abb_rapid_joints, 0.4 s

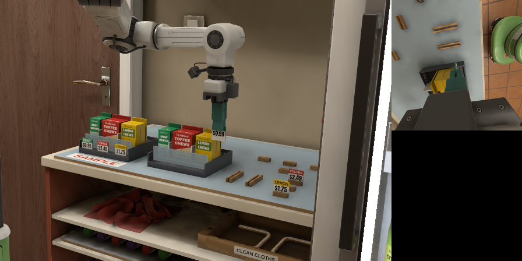R joints -36 71 100 124 -67 -92 1, 617 -156 152, 3 -1 -100, -100 0 -3, 2. Torso joints 560. Base. Camera -579 -747 436, 85 47 -22, 49 -87 4
MoveAbsJ [-35.8,71.3,99.6,124.1,-67.2,-92.4,0.6], vmax, fine, tool0;
g_MoveTo 1.8;
Set_torso [559.9];
Set_base [0.0,0.0,0.0];

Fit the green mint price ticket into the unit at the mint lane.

MoveAbsJ [-54.8,75.3,105.3,131.8,-66.3,-88.6,10.5], vmax, fine, tool0;
g_MoveTo 0.0;
Set_base [0.1,-0.2,0.0];
